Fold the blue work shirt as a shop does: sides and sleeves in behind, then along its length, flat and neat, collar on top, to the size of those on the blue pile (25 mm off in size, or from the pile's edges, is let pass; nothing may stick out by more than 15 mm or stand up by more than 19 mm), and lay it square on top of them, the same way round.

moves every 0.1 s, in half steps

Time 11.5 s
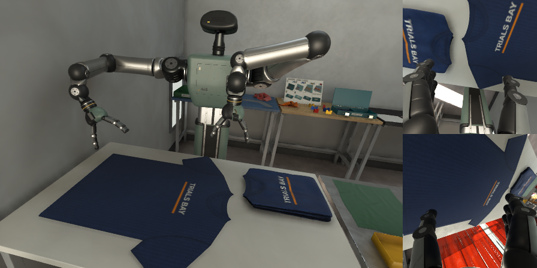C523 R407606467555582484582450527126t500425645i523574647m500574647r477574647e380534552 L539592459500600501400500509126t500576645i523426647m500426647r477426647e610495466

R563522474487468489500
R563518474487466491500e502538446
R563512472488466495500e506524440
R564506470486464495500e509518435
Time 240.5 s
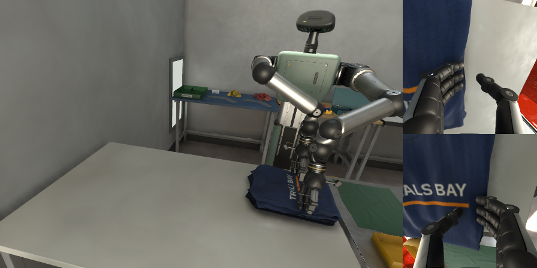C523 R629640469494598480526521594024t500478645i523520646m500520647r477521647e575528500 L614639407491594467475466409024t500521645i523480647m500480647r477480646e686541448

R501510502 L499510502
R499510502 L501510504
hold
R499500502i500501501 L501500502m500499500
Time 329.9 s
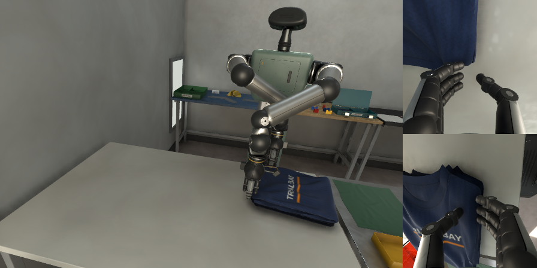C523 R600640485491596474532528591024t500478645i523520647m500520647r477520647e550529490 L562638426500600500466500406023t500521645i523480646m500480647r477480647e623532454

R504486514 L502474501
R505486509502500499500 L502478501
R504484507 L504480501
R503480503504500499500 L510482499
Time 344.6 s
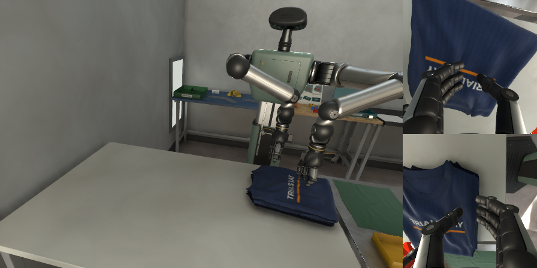C523 R603628484496599488533513594024t500478645i523520647m500520647r477520647e544522490 L624629439500600500489500401024t500522645i523480647m500480647r477480646e689523446

hold
L501498502
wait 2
R499496502t500497500i500503500m500503500r500503500 L499496502t500504500i500496499m500497499r500496500
R497494503t500493500i500507500m500507500r500507500 L498494501500502500500t500507500i500492499m500493499r500493500
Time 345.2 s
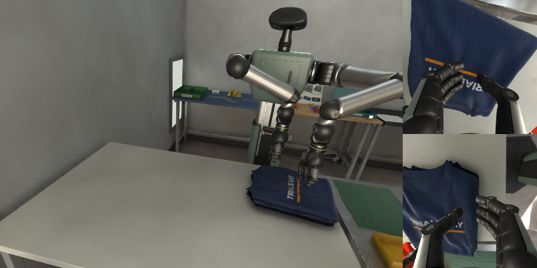C523 R603628484496599488533513594025t500478645i523521647m500521647r477521647e543522490 L625628439500600500489500401025t500522645i523480647m500479647r477479646e690522446

R492490502502500499500t500490500i500510500m500510500r500510500 L497488497t500510500i500489500m500490500r500490500e496486499
R488486501t500489500i500511500m500511500r500511500 L498486494500502500500t500511500i500488500m500488500r500489500e494488500
R486482502t500488500i500511500m500511500r500511500 L498482492t500512500i500489500m500488500r500488500
R484480502t500488500i500511500m500511500r500511500 L500478492500504500500t500512500i500489500m500488500r500488500
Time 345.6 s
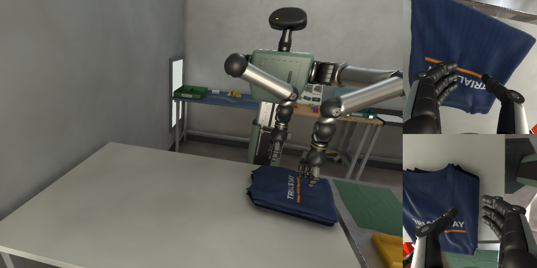C523 R601626484496599489533512594048t500467645i523532647m500532647r477533647e541520491 L624626437500600500487500401049t500534645i523467646m500467646r477467647e690520447

R484478500502500499500t500487500i500512500m500512500r500512500 L499476490t500513500i500488500m500488500r500488500
R482478501t500487500i500512500m500512500r500512500 L499476488500504500500t500513500i500488500m500488500r500488500
R482478501t500487500i500512500m500512500r500512500e481474507 L499476488t500513500i500488500m500488500r500489500
R482476501t500487500i500512500m500512500r500512500e486466508 L497476490499504498500t500513500i500488500m500489500r500489500
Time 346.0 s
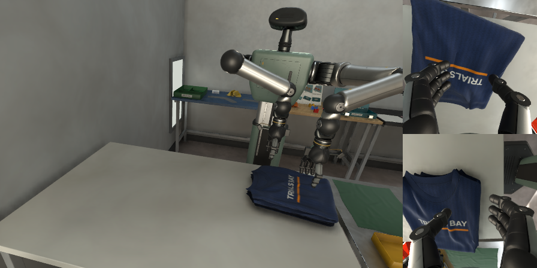C523 R598621483496599490533511594076t500453645i523546647m500547647r477547647e537516493 L624621434500600500484500401077t500548645i523453647m500453647r477453647e690518447

R482476503502500499500t500488499i500512499m500512499r500511499e484468509 L497478490t500512500i500489500m500489500r500489500
R482478503m500508499e482470509 L497476488500504500500
R482478501502500499500t500495500e480476510 L499476488
R484478500r500502500e480482510 L499476490500504500500
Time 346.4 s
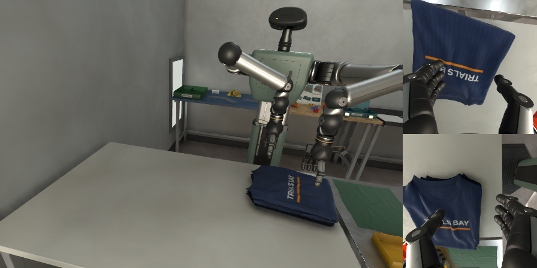C523 R594616483497600491533509594097t500442645i523558646m500557647r477557646e533509495 L624616431500600500482500402098t500558645i523443647m500442647r477442647e690515447

R484478500502500499500e480484510 L499476490500504500500
R482478503t500499500 L497476488
R482476501 L497476488500504500500
R482476501502502499500 L497478490
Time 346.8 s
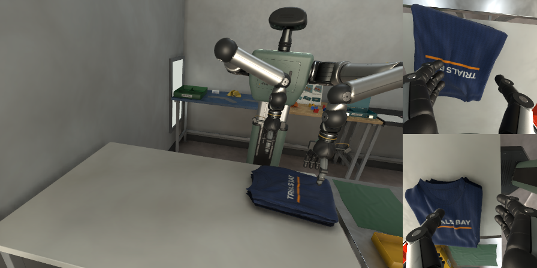C523 R590611483497600492533508594099t500441645i523558646m500558646r477558647e529505497 L624611428500600500479500402100t500559645i523442647m500442647r477442647e690513448

R482478501 L499476490500504500500e494482502
R482478503502500499500 L499476490500504500500e490476503
R482476501 L497476490498504499500e488478501
R482476503502500499500 L497476490e488478501
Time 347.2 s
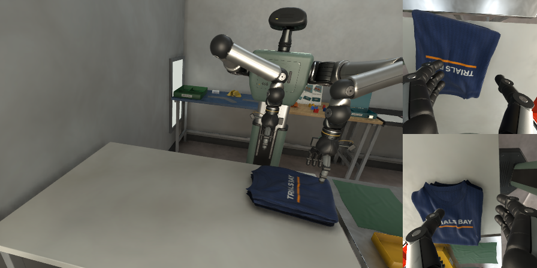C523 R587607483498600493533507594099t500441645i523558646m500558646r477558647e524502500 L623607425500600500476500403100t500559645i523442647m500442647r477442647e689508448

R482478503 L499476488500504500500
R484480500 L497478490
R485482500 L498482492500502500500
R488484501502500499500 L498484492500502500500
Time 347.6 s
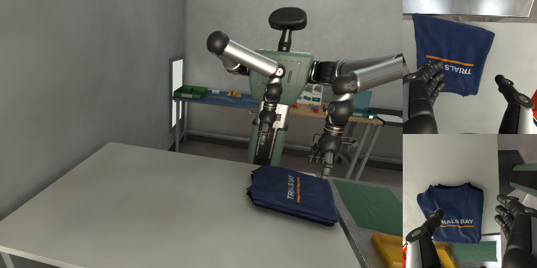C523 R583602483498600494534506594099t500441645i523558646m500558646r477558647e521499502 L623602422500600500474500403100t500559645i523442647m500442647r477442647e688505449

R493490504 L499488496
R495494504 L498492501
hold
hold
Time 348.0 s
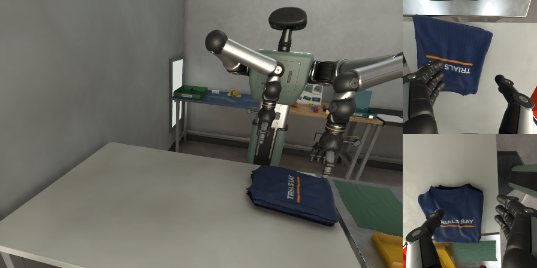C523 R582601483498600495534505594099t500441645i523558646m500558646r477558647e519499503 L623601422500600500473500404100t500559645i523442647m500442647r477442647e688504449

hold
hold
hold
R499498502
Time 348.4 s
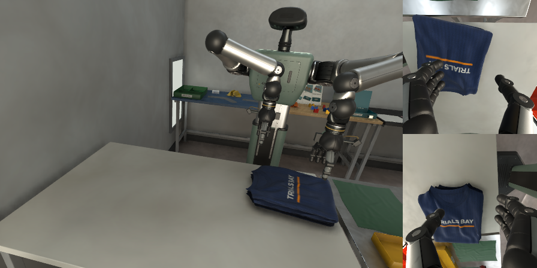C523 R582601483498600495534505594099t500441645i523558646m500558646r477558647e519499503 L623601422500600500473500404100t500559645i523442647m500442647r477442647e688504449

hold
hold
hold
hold
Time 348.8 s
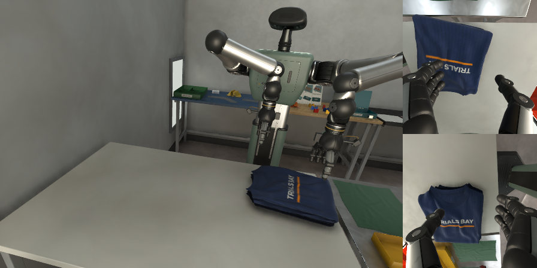C523 R582601483498600495534505594099t500441645i523558646m500558646r477558647e519499503 L623601422500600500473500404100t500559645i523442647m500442647r477442647e688504449

done
